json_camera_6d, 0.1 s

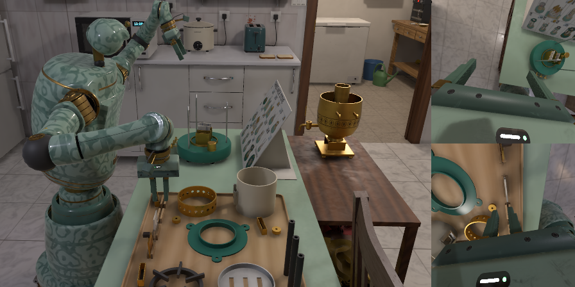R -156 149 1119, 0 91 42, -100 2 -6, 20. L -150 -401 1779, 42 83 36, -3 41 -91, 110. Base. Camera 705, 1 -91 -41
{"right": {"position": [-0.156, 0.149, 1.119], "rotation": [0.066, 0.416, -0.907, -0.998, 0.023, -0.062], "gripper": 0.020}, "left": {"position": [-0.150, -0.401, 1.779], "rotation": [0.909, -0.369, -0.193, -0.028, 0.408, -0.913], "gripper": 0.110}, "base": [0.000, 0.000, 0.000]}

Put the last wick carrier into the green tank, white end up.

{"right": {"position": [-0.162, 0.167, 1.091], "rotation": [-0.013, 0.408, -0.913, -1.000, -0.011, 0.009], "gripper": 0.020}, "left": {"position": [-0.149, -0.401, 1.779], "rotation": [0.909, -0.369, -0.193, -0.027, 0.409, -0.912], "gripper": 0.110}, "base": [0.000, 0.000, 0.000]}
